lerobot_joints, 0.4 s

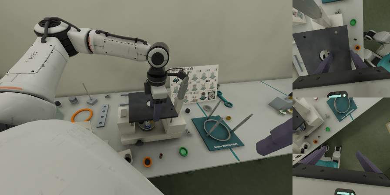R joints 132 43 -96 115 127 -98 72, 336 -162 1160, 0 0 -100, 0 -100 0, 128. L joints 114 48 -109 116 105 -82 19, 400 193 1001, -1 -1 -100, -72 -70 2, 72. Torso joints 385. Base. Head 36 42. Camera 138 49 1361, 60 44 -67, 59 -81 0
{"right_j1.pos": 131.8, "right_j2.pos": 43.2, "right_j3.pos": -96.5, "right_j4.pos": 114.7, "right_j5.pos": 126.9, "right_j6.pos": -97.7, "right_j7.pos": 72.2, "right_grip.pos": 100, "left_j1.pos": 113.8, "left_j2.pos": 47.5, "left_j3.pos": -108.8, "left_j4.pos": 115.7, "left_j5.pos": 105.0, "left_j6.pos": -82.2, "left_j7.pos": 18.5, "left_grip.pos": 56, "t1.pos": 385.0, "forward.pos": 0.0, "left.pos": 0.0, "turn_left.pos": 0.0, "pan.pos": 36.1, "tilt.pos": 42.1}

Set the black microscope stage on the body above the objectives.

{"right_j1.pos": 131.8, "right_j2.pos": 43.5, "right_j3.pos": -96.4, "right_j4.pos": 115.0, "right_j5.pos": 126.9, "right_j6.pos": -97.6, "right_j7.pos": 72.3, "right_grip.pos": 100, "left_j1.pos": 112.5, "left_j2.pos": 45.3, "left_j3.pos": -109.2, "left_j4.pos": 117.7, "left_j5.pos": 102.6, "left_j6.pos": -80.3, "left_j7.pos": 22.7, "left_grip.pos": 48, "t1.pos": 385.6, "forward.pos": 0.0, "left.pos": 0.0, "turn_left.pos": 0.0, "pan.pos": 36.1, "tilt.pos": 42.1}
